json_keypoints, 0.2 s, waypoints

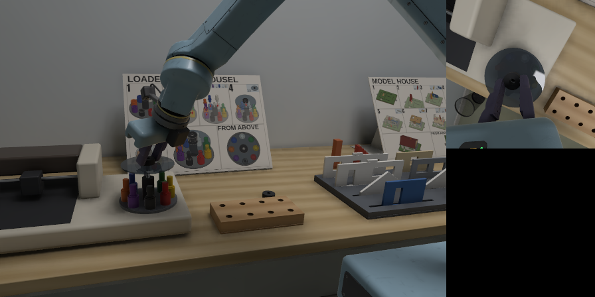R 450 474 142, 39 28 -88, 60 -80 1, 26. Camera -221 527 358, 92 -27 -29, -27 -96 4
{"arm": {"points": [403.4, 440.2, 246.8, 436.3, 492.5, 141.4, 463.8, 455.5, 141.7]}}

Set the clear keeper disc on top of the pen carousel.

{"arm": {"points": [403.0, 440.0, 231.8, 443.6, 482.1, 126.5, 455.7, 465.7, 126.6]}}
